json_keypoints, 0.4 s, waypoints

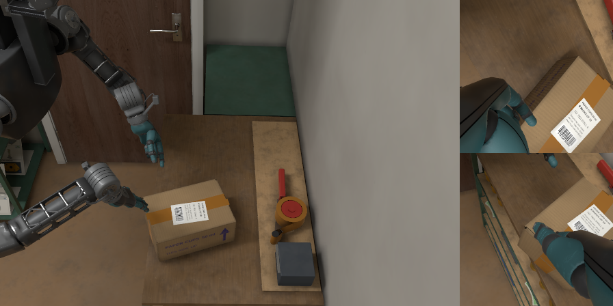R 371 -245 217, -38 -21 -90, 60 68 -41, 29, tips 56 103 74, 26 141 100, 4 153 102, -18 145 97. L 456 -55 264, 45 -79 -41, -11 -50 86, 41, tips 15 -8 124, 15 -86 125, 6 -43 74, -10 -40 66. Base. Camera 824 -933 1398, -10 65 -76, 98 21 5
{"right": {"points": [416.4, -219.7, 324.8, 355.9, -261.5, 226.9, 385.2, -228.4, 206.7], "thumb": [56.1, 103.5, 73.9], "index": [26.1, 140.9, 100.2], "middle": [4.2, 153.2, 102.2], "ring": [-17.5, 144.8, 97.3]}, "left": {"points": [402.2, 40.4, 312.7, 452.5, -70.4, 289.8, 459.2, -39.6, 237.2], "thumb": [15.0, -8.2, 124.2], "index": [15.1, -85.5, 125.0], "middle": [6.2, -43.4, 74.0], "ring": [-9.8, -40.5, 66.2]}, "base": [0.0, 0.0, 0.000]}

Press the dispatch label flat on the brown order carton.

{"right": {"points": [374.3, -211.8, 217.0, 309.3, -241.1, 117.5, 349.8, -223.0, 97.6], "thumb": [55.8, 104.0, 74.1], "index": [26.1, 142.8, 96.5], "middle": [4.5, 153.3, 101.5], "ring": [-17.5, 144.9, 97.2]}, "left": {"points": [401.9, 40.2, 312.6, 452.3, -70.6, 289.8, 459.0, -39.6, 237.1], "thumb": [15.0, -8.0, 124.2], "index": [15.2, -86.0, 125.1], "middle": [6.3, -43.5, 73.6], "ring": [-9.8, -40.5, 66.3]}}
